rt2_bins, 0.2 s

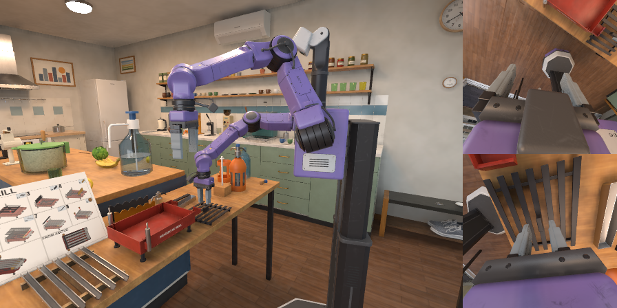R 556 -15 77, 0 0 -100, 97 -25 0, 36. L 446 380 406, 0 0 -100, 0 -100 0, 94. Base. Camera 120 1028 540, 27 -94 -20, -96 -27 -1

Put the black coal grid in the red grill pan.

0 127 126 107 128 128 128 157 128 128 128 128 128 128 0 128 128 128
